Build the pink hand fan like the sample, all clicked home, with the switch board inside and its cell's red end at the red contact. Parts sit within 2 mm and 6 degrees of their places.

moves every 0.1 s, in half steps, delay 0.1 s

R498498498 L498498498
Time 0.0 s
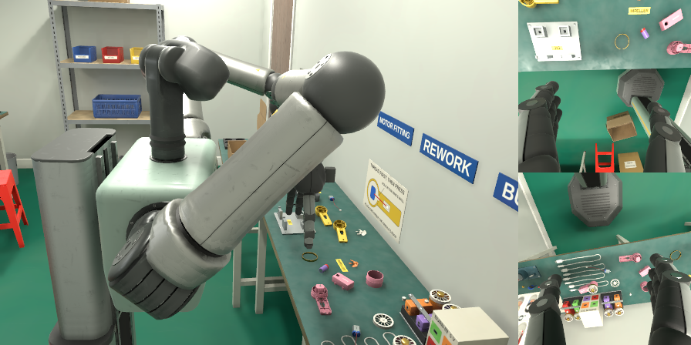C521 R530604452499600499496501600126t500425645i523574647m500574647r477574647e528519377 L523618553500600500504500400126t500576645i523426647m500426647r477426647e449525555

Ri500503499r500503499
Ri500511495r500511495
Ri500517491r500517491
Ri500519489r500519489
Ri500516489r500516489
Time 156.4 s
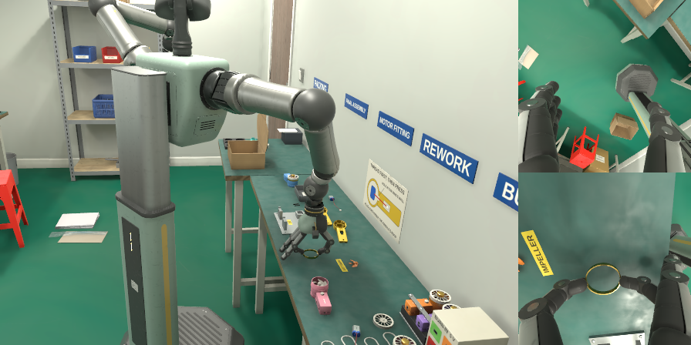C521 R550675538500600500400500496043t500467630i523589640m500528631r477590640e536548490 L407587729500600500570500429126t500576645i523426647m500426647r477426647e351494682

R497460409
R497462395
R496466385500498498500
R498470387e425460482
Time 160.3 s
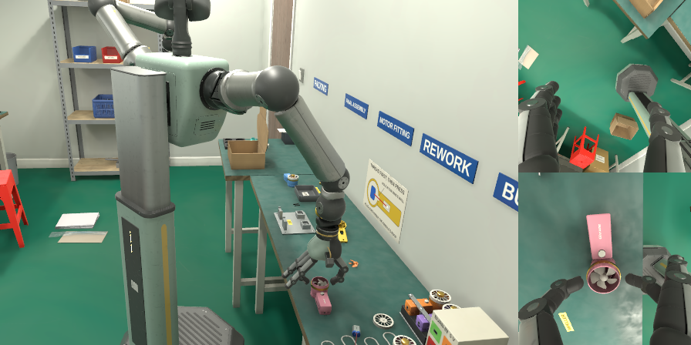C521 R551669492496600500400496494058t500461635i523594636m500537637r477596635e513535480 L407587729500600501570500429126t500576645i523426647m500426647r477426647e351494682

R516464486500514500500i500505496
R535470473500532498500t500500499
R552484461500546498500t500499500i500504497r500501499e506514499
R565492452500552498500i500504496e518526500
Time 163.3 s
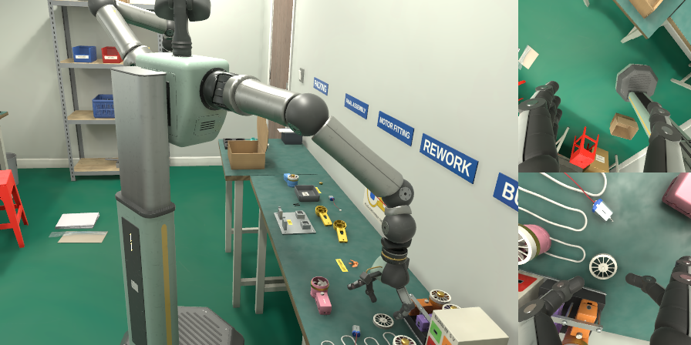C521 R589669466500600500446500584058t500462635i523601631m500537637r477602629e532550487 L407587729500600501570501429126t500576645i523426647m500426647r477426647e351494682

R498516498
R498522498
R498526500
R500524502
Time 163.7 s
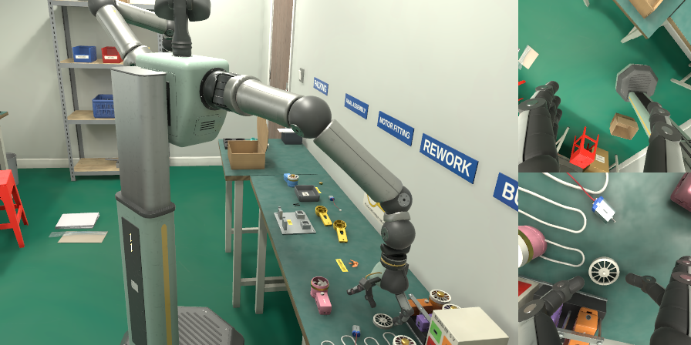C521 R589674465500600500446500584058t500462635i523601631m500537637r477602629e534552488 L407587729500600501570500429126t500576645i523426647m500426647r477426647e351494682

R500520502
R498512498
R496504500
hold
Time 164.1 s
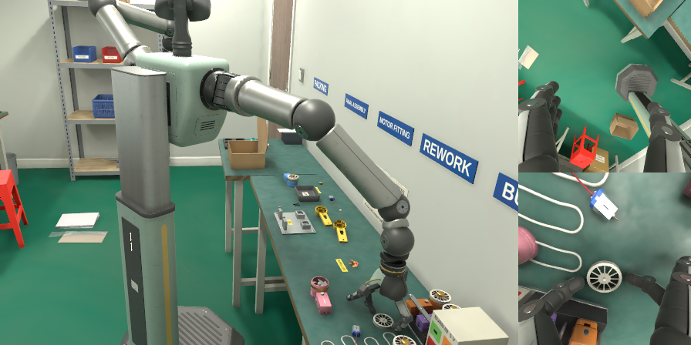C521 R589678465500600500446500584058t500462635i523601631m500537637r477602629e537554490 L407587729500600501570501429126t500576645i523426647m500426647r477426647e351494682

hold
R498498500
hold
Rt500501498i500502498m500498498
R498500500t500505494m500495494
R498504500t500504494m500495494
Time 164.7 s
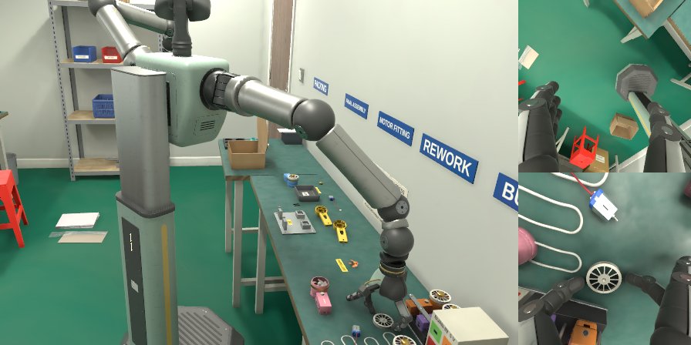C521 R589678465500600500447500584057t500462635i523601631m500537637r477602629e537554490 L407587729500600501570501429126t500576645i523426647m500426647r477426647e351494682

R500504502i500502498m500496496
R500502502t500501498m500496498
R498502500t500501499m500496499
Rt500502501m500495500
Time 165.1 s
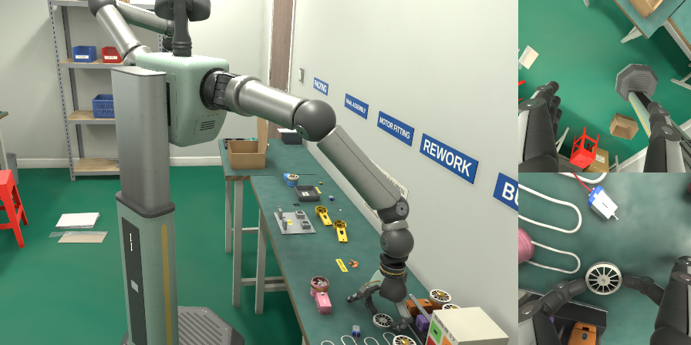C521 R589679466500600500447500585046t500467628i523600631m500531631r477602629e538555490 L407587729500600501570501429126t500576645i523426647m500426647r477426647e351494682

Rt500498503m500499500
Rt500501502i500502498m500496499r500498501
R498498500t500502501i500499501m500495498r500495504
Rt500504499i500498502m500495498r500494505
Ri500498502
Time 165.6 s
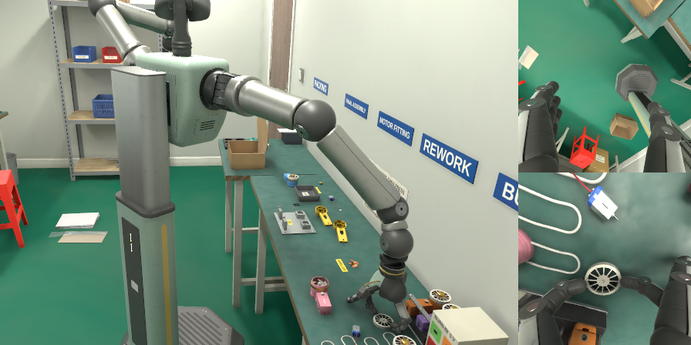C521 R589679466500600500447500584044t500467630i523599632m500528630r477600631e538555490 L407587729500600501570500429126t500576645i523426647m500426647r477426647e351494682

Rt500503498i500498502r500495504
Rr500494504
Rm500495499r500494504
Ri500499501
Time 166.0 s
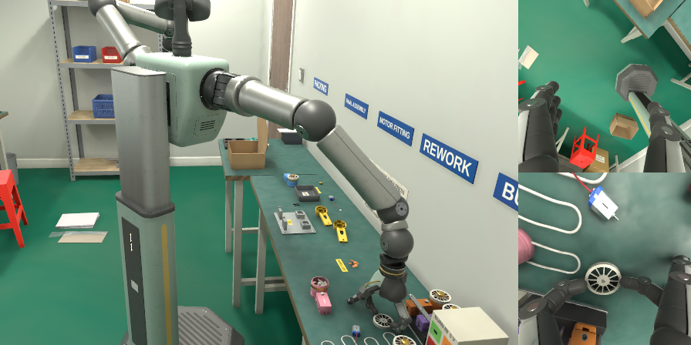C521 R589679466500600500447500584043t500467629i523596635m500528630r477594636e538555490 L407587729500600501570500429126t500576645i523426647m500426647r477426647e351494682

hold
R498498500
R498492500
R496480500
R494466501498498500500t500504499i500499501m500495499r500497502
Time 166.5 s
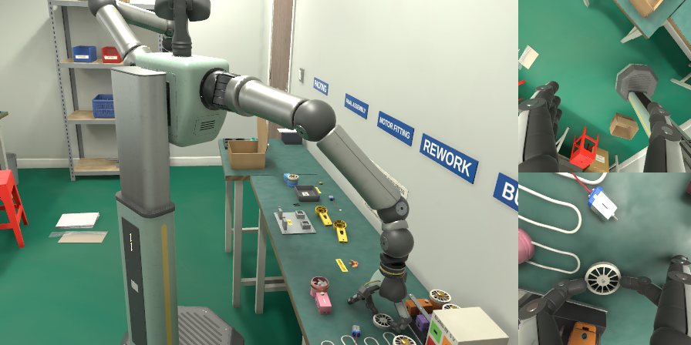C521 R589679466500600500446499584043t500467629i523595635m500528630r477592637e537554490 L407587729500600501570500429126t500576645i523426647m500426647r477426647e351494682

R483454510500490500500t500505498i500498501m500494498r500496503
R470448521500478500500i500497502m500493498r500494503
R455450529500466500500t500506498i500497502m500492498r500494503
R444456538500458500500i500494504m500491497r500495503
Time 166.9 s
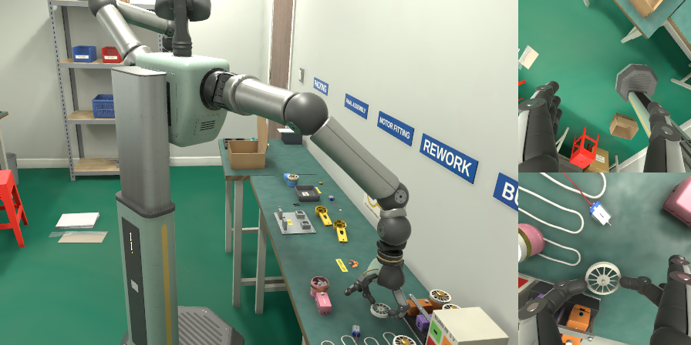C521 R586670468500600500439500580043t500467629i523593637m500528631r477587640e530548486 L407587729500600501570501429126t500576645i523426647m500426647r477426647e351494682

R439464544500452500500i500493504r500495503
R439472546500450500500t500508497m500489496r500495503
R437480546500450500500i500495503
R435486548500450500500i500495503
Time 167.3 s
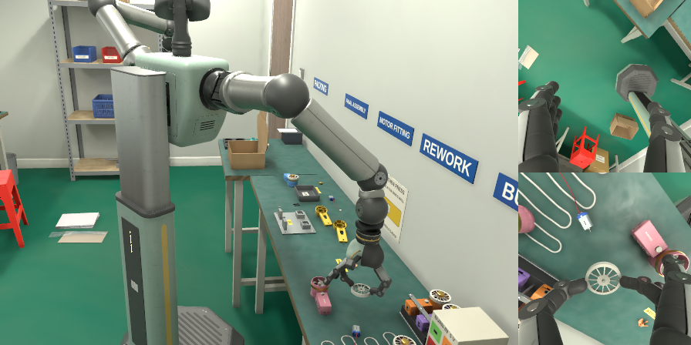C521 R573662477500600499416501554043t500467629i523586641m500528631r477581644e518538481 L407587729500600501570501429126t500576645i523426647m500426647r477426647e351494682

R437490546502452500500
R437492544502452500500e466472497
R444498538500456500500e472480497
R452502533500462500500
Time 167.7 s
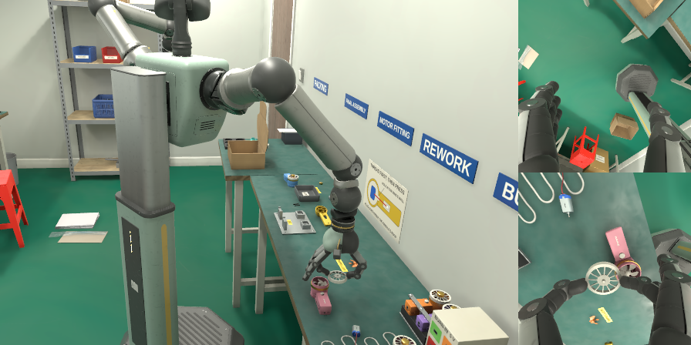C521 R559660486501600500402501519043t500468629i523582644m500528631r477579645e510530480 L407587729500600501570501429126t500576645i523426647m500426647r477426647e351493682

R467506525502474500500
R476508518502482500500
R487508507
R496506502500496500500
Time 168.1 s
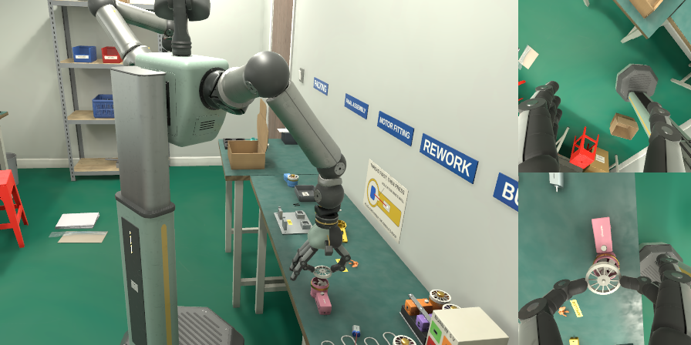C521 R551661492501600500400501497043t500468629i523581644m500528631r477579645e508528480 L407587729500600501570500429126t500576645i523426647m500426647r477426647e351494682

hold
hold
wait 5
R500500500
hold
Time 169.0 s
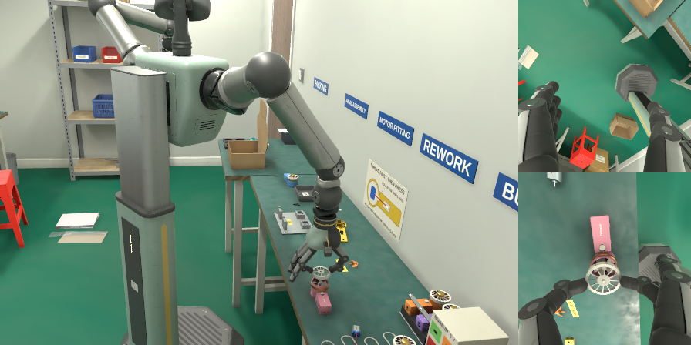C521 R551662492501600500400501495043t500468629i523581644m500528631r477579645e508528480 L407587729500600501570500429126t500576645i523426647m500426647r477426647e351494682

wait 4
R498500500500500502500
R498502500
R500508500500500504500
R500514500499502506500
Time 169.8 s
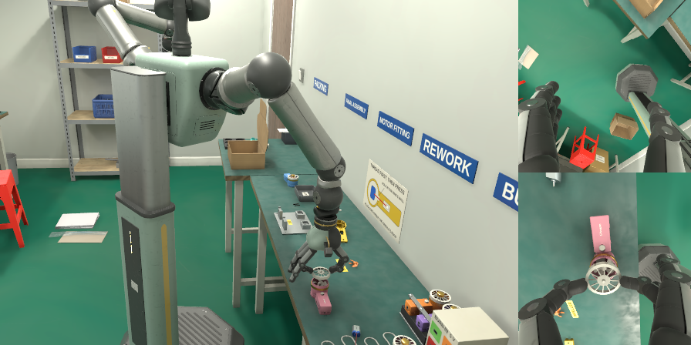C521 R551662492500600500400500495043t500468629i523581644m500528631r477579645e509528480 L407587729500600501570500429126t500576645i523426647m500426647r477426647e351494682

R500520500
R500522500500500502500
R498520500
R498516500
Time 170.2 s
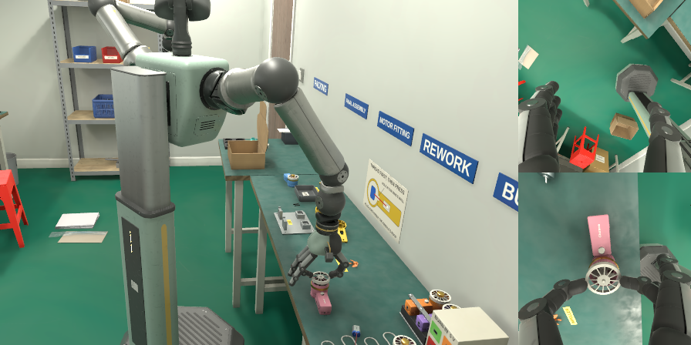C521 R551666492497600500400497496043t500468629i523581644m500528631r477579645e513531481 L407587729500600501570500429126t500576645i523426647m500426647r477426647e351494682

R498510498
hold
hold
hold
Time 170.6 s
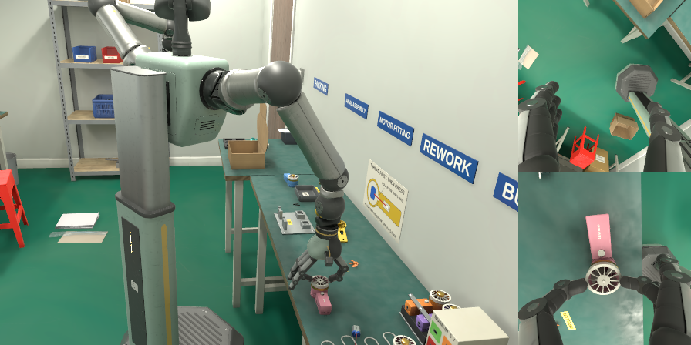C521 R551669492497600500400497496043t500468629i523581644m500528631r477579645e515532481 L407587729500600501570500429126t500576645i523426647m500426647r477426647e351493682

hold
Rt500504499m500494499
Rt500500501m500499500
R500498500t500499500m500501500
hold
Rt500498500m500502500
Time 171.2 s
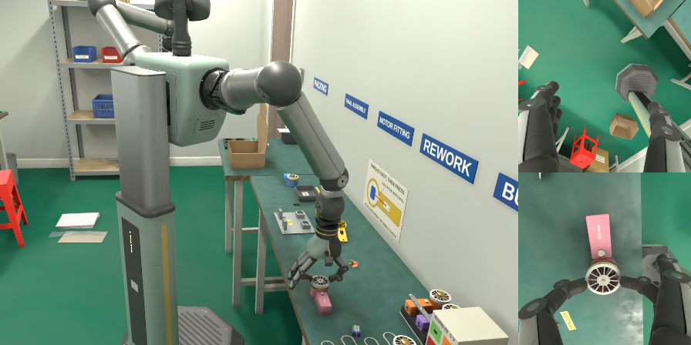C521 R551669492497600500400497496043t500467629i523581644m500528631r477579645e515532481 L407587729500600501570500429126t500576645i523426647m500426647r477426647e351494682

Rt500498500m500502500
R498496502t500495504i500501499m500506503r500502499
R498490502t500495505i500511493m500507506r500512493
R498478500t500497504i500513492r500514492e482494496
R498466498i500513491r500514492
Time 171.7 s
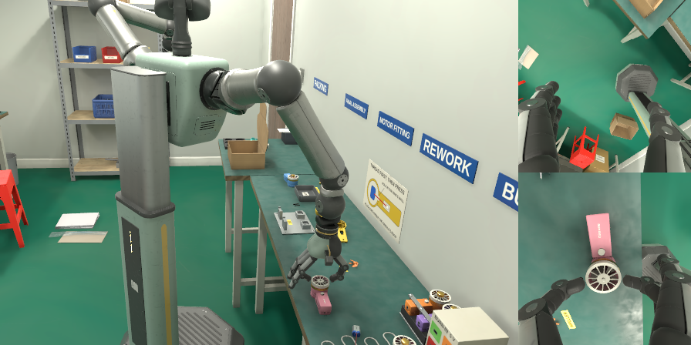C521 R551668492497600500400497496053t500463632i523584642m500534634r477582643e514532481 L407587729500600501570500429126t500576645i523426647m500426647r477426647e351494682

R498462500i500512491r500513491
R498464502i500509493r500510492
R500474500t500501500
R500486500t500500501i500503498
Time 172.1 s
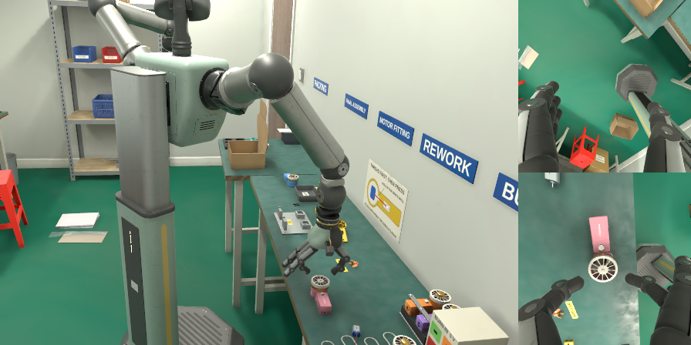C521 R551660492497600500400497496057t500462635i523600632m500537637r477599632e510528481 L407587729500600501570500429126t500576645i523426647m500426647r477426647e351494682

hold
Rr500501499
Ri500501499
hold
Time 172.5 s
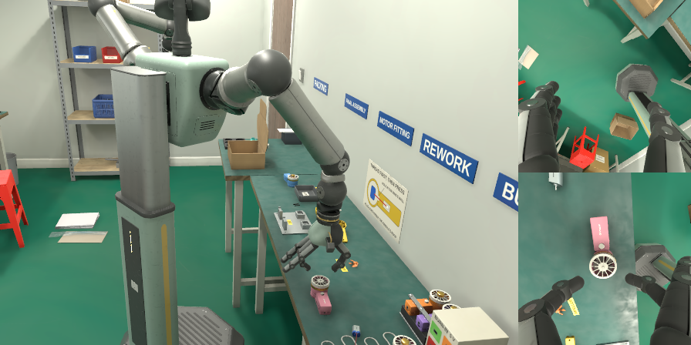C521 R551659492497600500400497496057t500462636i523601631m500537637r477602629e509527481 L407587729500600501570500429126t500576645i523426647m500426647r477426647e351494682

B501501500
B506506500
B516516500
B527527500
B535534500
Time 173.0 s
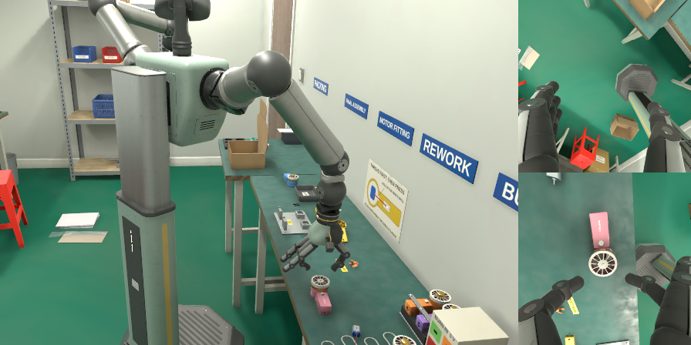C521 R551659495497600501400497496058t500461636i523601630m500537637r477602629e509527485 L407586732500600501570501429126t500576645i523426647m500426647r477426647e351494686

B538538501
B536536501
B530530500
B521520500
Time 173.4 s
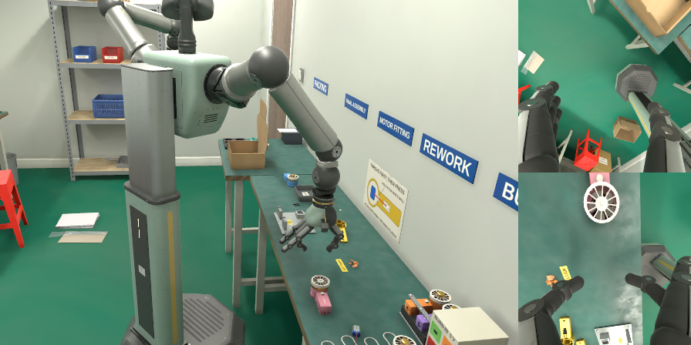C521 R551658520497600500400497495058t500461636i523601630m500537637r477602629e509527507 L407588757500600500570500429126t500576645i523426647m500426647r477426647e351494709

B510509500
hold
hold
hold
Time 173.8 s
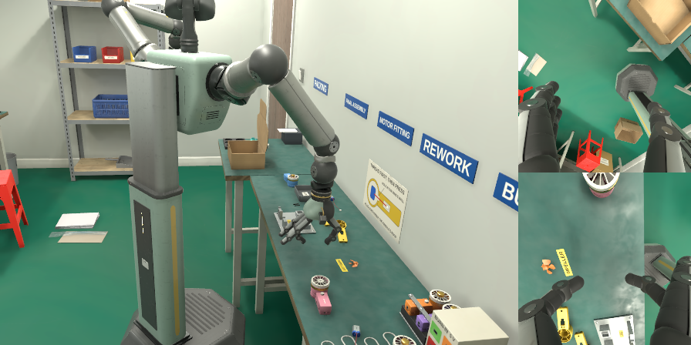C521 R552658527497600500400497495058t500461636i523601630m500537637r477602629e510527515 L407587764500600500570500429126t500576645i523426647m500426647r477426647e351493716

hold
hold
hold
hold
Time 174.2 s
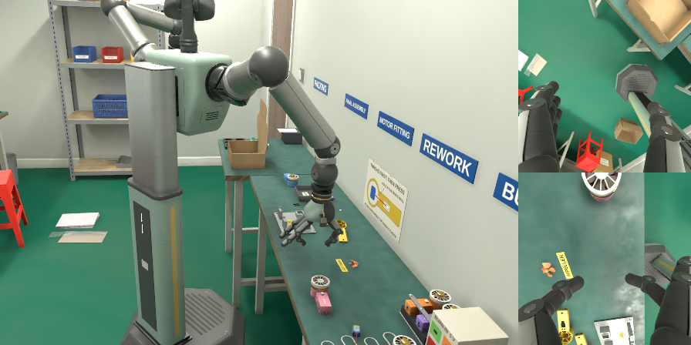C521 R552659527497600500400497495058t500461636i523601630m500537637r477602629e510527515 L408587763500600501570501429126t500576645i523426647m500426647r477426647e352494716

hold
hold
R498496500
R500492502
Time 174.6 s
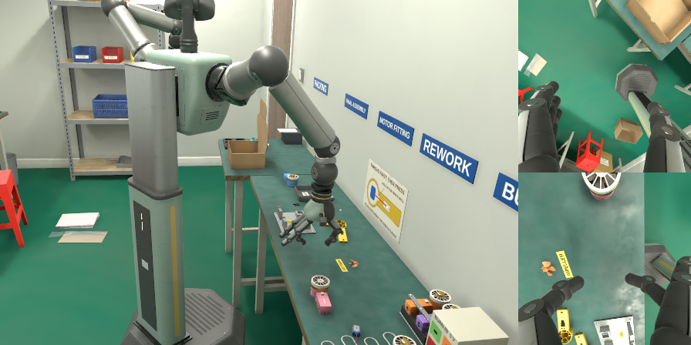C521 R552659527497600500400497495058t500461636i523601630m500537637r477602629e510527515 L408587763500600501570500429126t500576645i523426647m500426647r477426647e352494716

R501484508
R504478521500504500500
R511484547500508500500
R520492574500510500500
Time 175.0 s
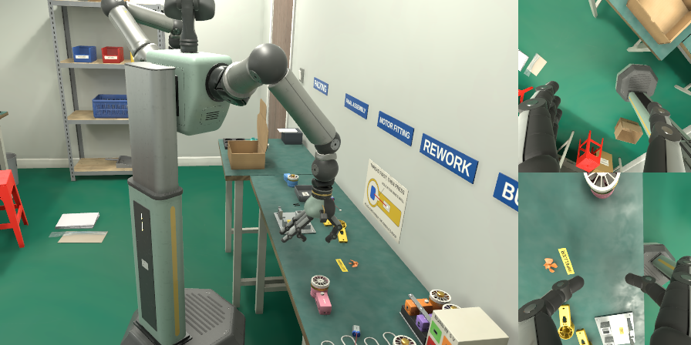C521 R552656529497600500400497497058t500461636i523601630m500537637r477602629e509525515 L408587763500600501570500429126t500576645i523426647m500426647r477426647e352494716

R528498597500514498500e540528504
R533500612500516498500e550538505
R534500620500518500500e567544513
R533500624500518500500e578548522
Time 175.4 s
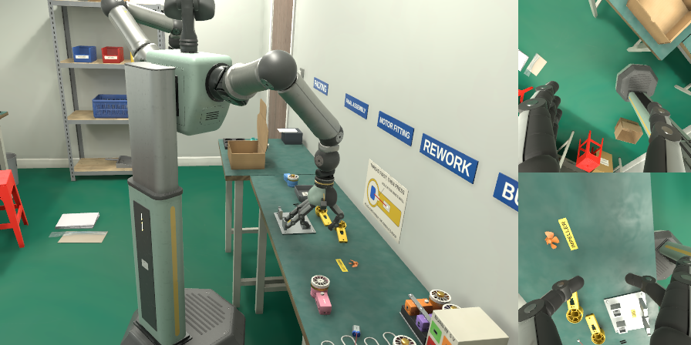C521 R557655549498600500400498507058t500461636i523601630m500537637r477602629e517530516 L408587763500600501570500429126t500576645i523426647m500426647r477426647e352494716

R531500624500518500500e583552531
R531500624500518500500e586554539
R530502622500518498500e587560551
R527504623500518498500
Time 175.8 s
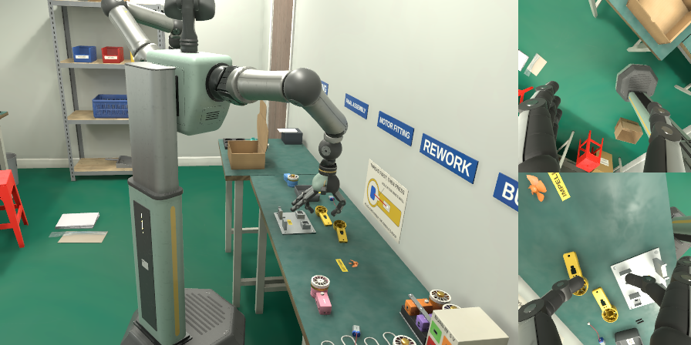C521 R564655576498600500402498520058t500461636i523601630m500537637r477602629e535542523 L408587764500600501570501429126t500576645i523426647m500426647r477426647e352493716

R526502621500518500500
R525502623502520500500
R523504625500520498500
R523506625500518498500
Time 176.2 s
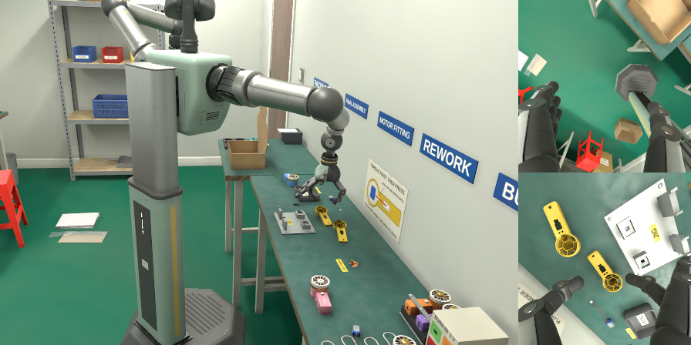C521 R570656603498600501406498534058t500461636i523601630m500537637r477602629e553555538 L408587764500600501570500429126t500576645i523426647m500426647r477426647e352494716

R521506625500518498500e561544607
R519506625500518500500e556524616
R517506622500518500500e550504622
R516506622500518498500e541490625
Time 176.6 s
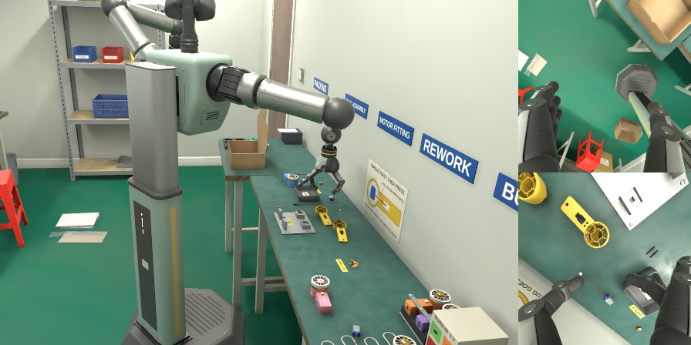C521 R575658631498600501412498547058t500461636i523601630m500537637r477602629e567565562 L408587764500600501570501429126t500576645i523426647m500426647r477426647e352493716

R515506624500518498500e533482632
R516508622500518498500e520484633
R516510622500516498500e507496627
R514512620500516498500
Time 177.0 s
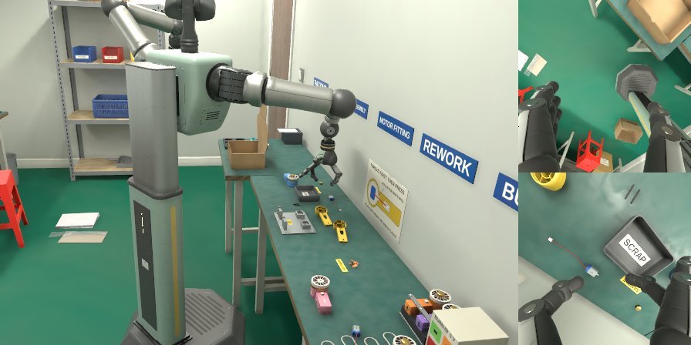C521 R578660659499600500419499559058t500461636i523601630m500537637r477602629e573562591 L408587764500600501570500429126t500576645i523426647m500426647r477426647e351494716

R512514620502518498500
R510516614502516498500
R510518600500514498500
R507522583500512498500
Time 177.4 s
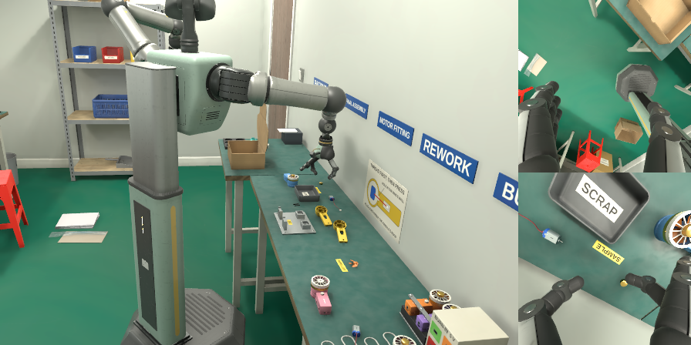C521 R581664686500600500427500569058t500461636i523601630m500537637r477602629e570565618 L408587764500600501570500429126t500576645i523426647m500426647r477426647e351494716

R506522559502508500500
R504520535502506500500
R503514514
R502508502
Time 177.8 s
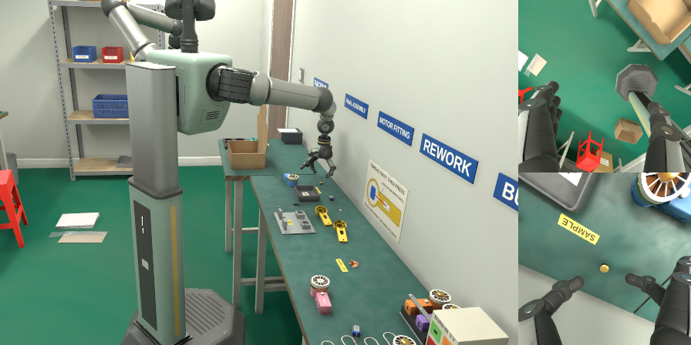C521 R582669701499600500433500574058t500461636i523601630m500537637r477602629e562569635 L407587764500600500570500429126t500576645i523426647m500426647r477426647e351494716

hold
hold
hold
hold
hold
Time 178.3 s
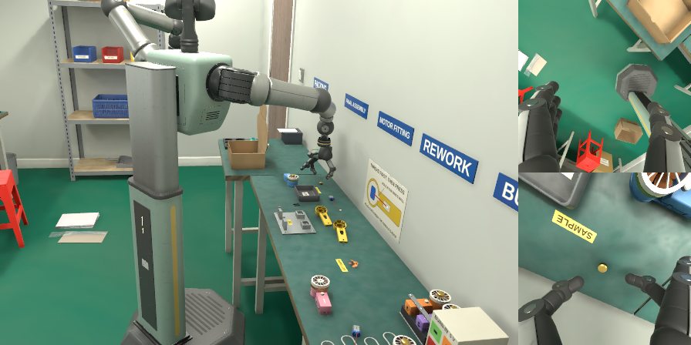C521 R582670701500600500433500574058t500461636i523601630m500537637r477602629e562570637 L407587764500600500570500429126t500576645i523426647m500426647r477426647e351494716

hold
hold
R499498494
hold
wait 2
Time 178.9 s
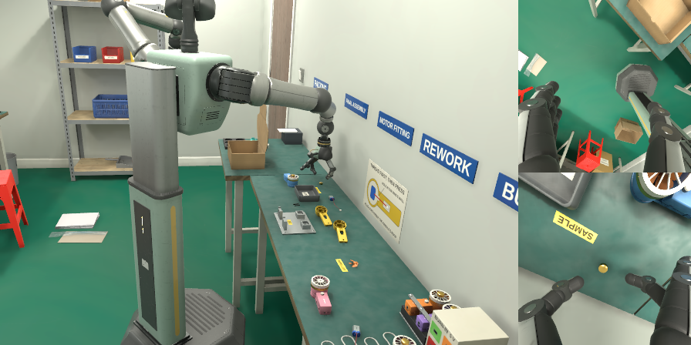C521 R582670701500600500433500574058t500461636i523601630m500537637r477602629e562570636 L407587764500600500570500429126t500576645i523426647m500426647r477426647e351494716

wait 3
R500500496t500504495i500501499m500497495
R500504496t500507493m500493494
R500510496t500510494m500491495
R500516496t500509497m500490498
R500524496i500502498m500494499
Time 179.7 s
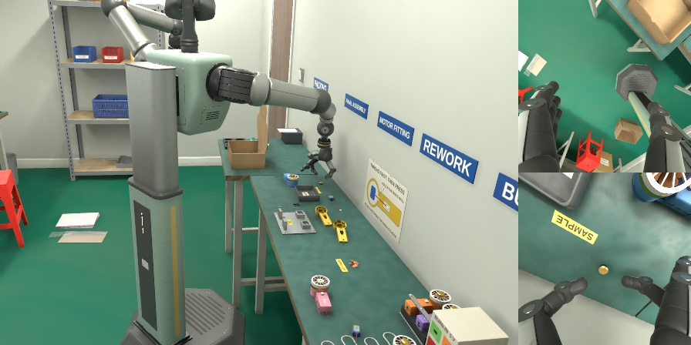C521 R582672701500600500433500574042t500469629i523601631m500529631r477602629e562570636 L407587764500600500570500429126t500576645i523426647m500426647r477426647e351494716

R500528496t500504500m500495499
R500526498500500498500t500504501
R500520498t500506499i500502498m500496498r500499501
R500512496t500500501m500499500r500501500
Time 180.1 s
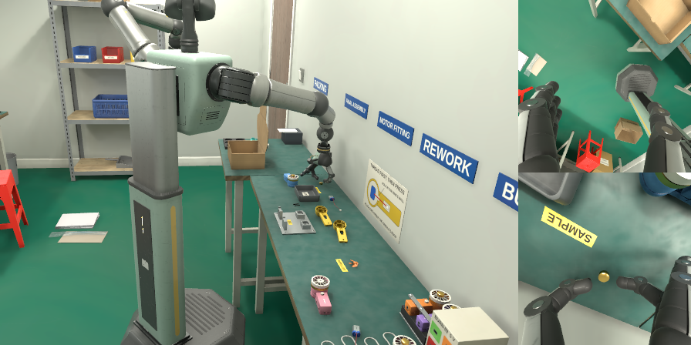C521 R583678701500600500433500574030t500475629i523600631m500523630r477602629e560574638 L407587764500600500570500429126t500576645i523426647m500426647r477426647e351494716

R498504496t500500499m500498499
R498500498t500505497i500500499m500488495r500497502
Rt500501500i500503497m500500501r500499500
Rt500499501i500503498r500502498
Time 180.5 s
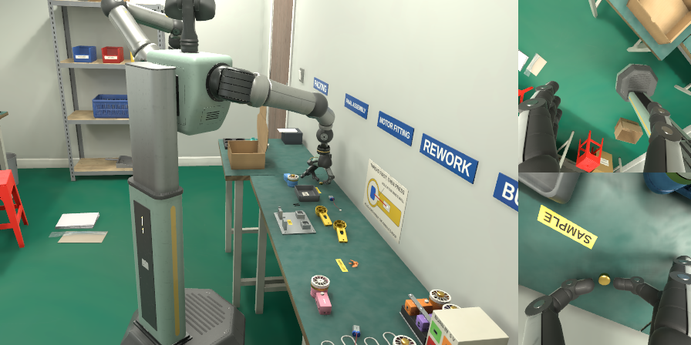C521 R583679701500600500433500574020t500478627i523598633m500516627r477600632e559575638 L407587764500600500570500429126t500576645i523426647m500426647r477426647e351494716

Ri500503498r500502498
Rt500501501i500504496m500499501r500504496
Rt500505500m500495500
Rt500507500
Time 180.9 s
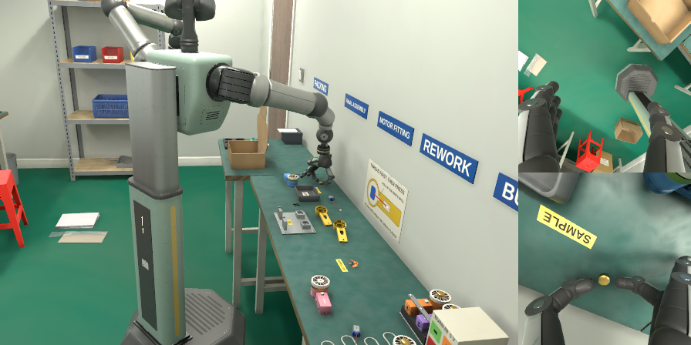C521 R583679701500600500433500574025t500477629i523600632m500520631r477598633e559575638 L407587764500600500570500429126t500576645i523426647m500426647r477426647e351494716

Ri500503497m500495500
Rm500495500
Rt500503500m500495500
Rt500503500m500495500
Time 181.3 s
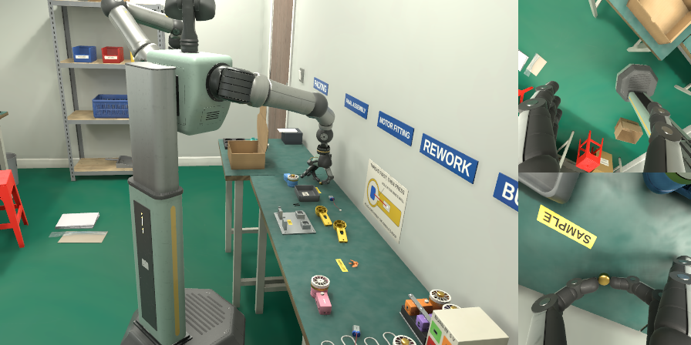C521 R583679701500600500433500574013t500483629i523599632m500513630r477598633e559575638 L407587764500600500570500429126t500576645i523426647m500426647r477426647e351494716

Rt500504499m500495500
Rt500500499m500498499
Rt500503497i500501499m500494496r500502498
Rt500505496i500498502m500491494r500499501
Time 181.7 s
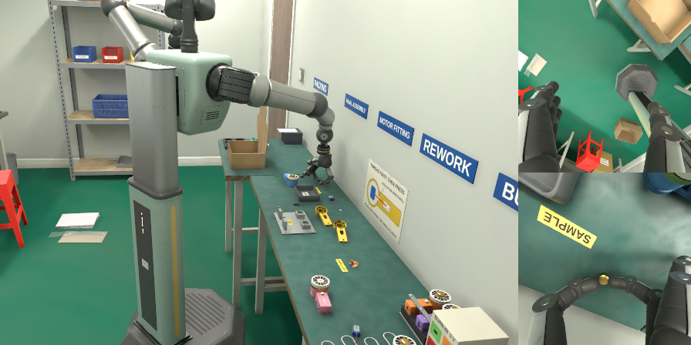C521 R583679701500600500433500574010t500484630i523599632m500511631r477598633e559575638 L407587764500600500570500429126t500576645i523426647m500426647r477426647e351494716

Rt500507496i500495504m500490495r500496503
Ri500494504r500495504
Rt500499502i500506494m500504504r500507494
Rt500501502m500501504
